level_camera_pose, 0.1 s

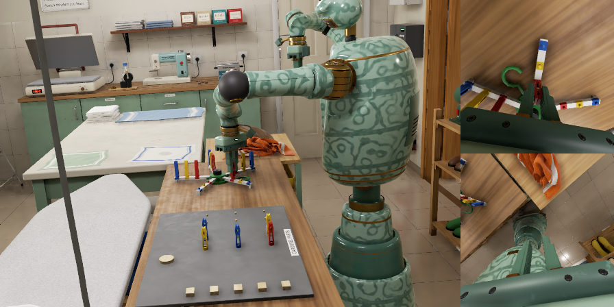R 250 270 2053, 0 100 0, 44 0 90, 21. L -28 538 1751, -1 100 -1, -72 -1 -70, 12. Base. Camera 598, -2 27 96, 100 7 0
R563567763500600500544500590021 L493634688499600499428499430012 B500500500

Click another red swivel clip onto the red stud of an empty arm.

L493636688499600499435499424000
